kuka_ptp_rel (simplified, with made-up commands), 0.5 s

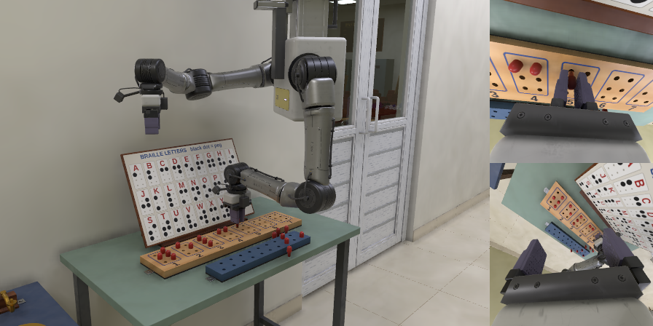R joints 81 -15 -73 56 72 -101 68, 540 177 396, 0 0 -100, 0 -100 0, 94. L joints -2 13 -48 110 7 -99 -5, 257 44 35, 0 0 -100, -82 -57 0, 14. Torso joints 509. Base. Camera 457 1499 581, -15 -96 -22, -99 15 1

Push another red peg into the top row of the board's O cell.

L: PTP_REL {A1 -0.11, A2 -0.18, A3 -0.23, A4 -4.24, A5 -0.29, A6 4.18, A7 -0.31}
L: GRIP(0.4)
